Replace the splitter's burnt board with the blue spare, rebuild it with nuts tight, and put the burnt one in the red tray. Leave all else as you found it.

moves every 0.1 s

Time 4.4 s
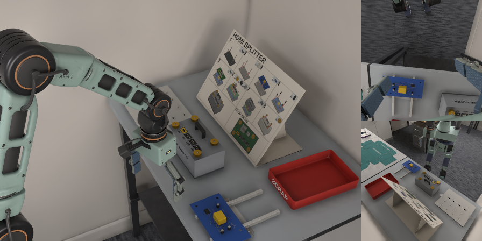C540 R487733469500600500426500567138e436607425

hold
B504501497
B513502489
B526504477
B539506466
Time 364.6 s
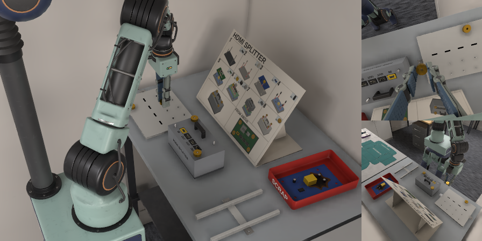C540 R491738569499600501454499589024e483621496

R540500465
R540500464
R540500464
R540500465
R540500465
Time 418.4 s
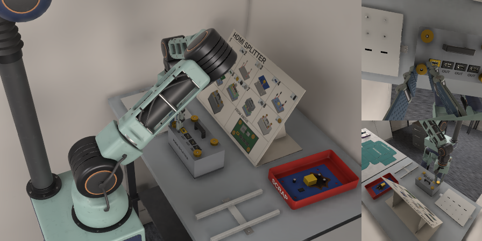C540 R499750556500600501570501429024e520639481

R500500500500559500500e484484505
R500500500500559500500
R500500500500559501500
R500500500500559501500
R500500499500559501500
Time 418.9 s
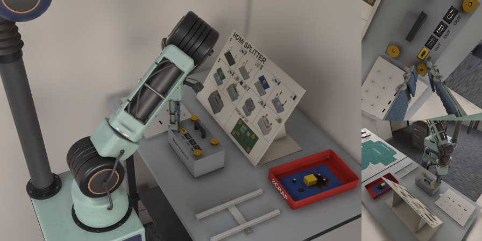C540 R499750556500600501467501406024e510630484

R500500499499558500500
R500500499499559500500
R500500499499559501500
R500500499499560501500e483492507
R499500499499559501500
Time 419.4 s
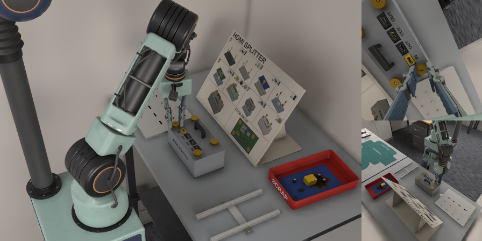C540 R499750556500600501402500478024e499624488

R499500499499558501500
R499500499499558501500
R499500499499559501500
R499500499500559501500
R499500500500558501500e485497506
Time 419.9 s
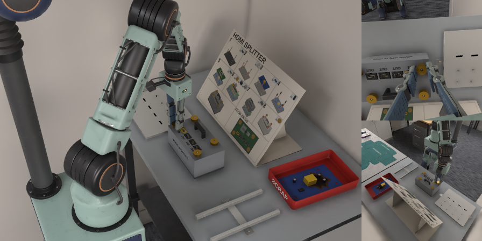C540 R499750556500600501447499585023e488620492

R499500500500559501500
R499501500500559501500
R499501500500559501500
R499501500500559501500
R499501500500559501500
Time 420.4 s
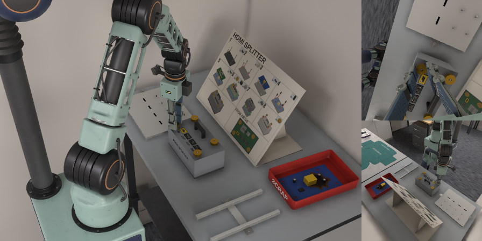C540 R499750556500600501554499584023e479619495

R499501500500555500510
R500500500500534500507
R500500500
hold
R500500500500500500500
hold
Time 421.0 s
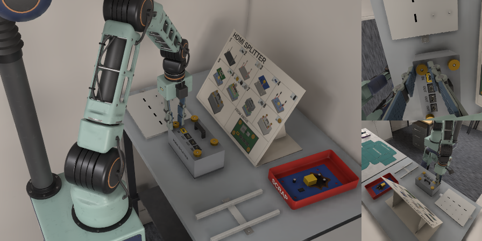C540 R499750556500600501583499555031e475619497

hold
R500501500500475500500e511501497
R500501500500450500500
R501500500500441499500
R500499500500441499500
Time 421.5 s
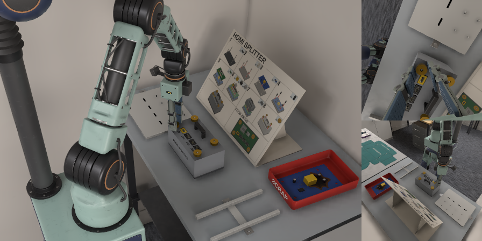C540 R499750556500600501527499596031e480619495

R499500500500441499500
R500500500500442500500
R500500500500441500500
R500500500500442500500e520505493
R499500500500442499500
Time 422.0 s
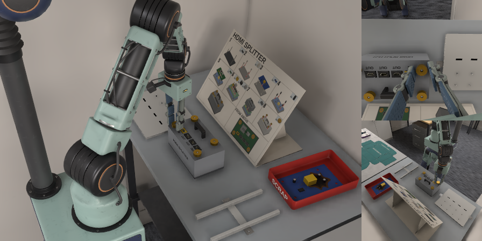C540 R499750556500600501425500566031e490621491

R500500500500441499500
R500500500500441500500
R500500500500441500500
R500500500500442499500e521509492
R499500499500441499500
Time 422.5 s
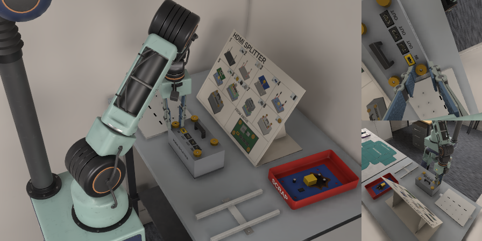C540 R499750556500600501408501461031e500624487

R500500500500441500500
R500500500500441500500
R500500500500441499500
R501501499500442499500
R500501499500441500500
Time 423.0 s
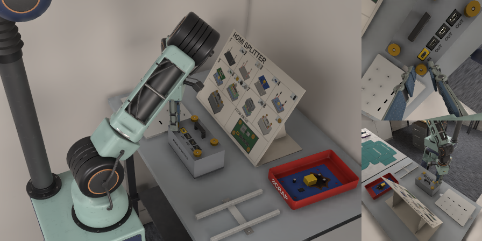C540 R499750556500600500484500401031e510630484

R500500500500441500500
R500500500500441499500e520518494
R501500500500440499500
R501500500500442500500
R500500500500446500488
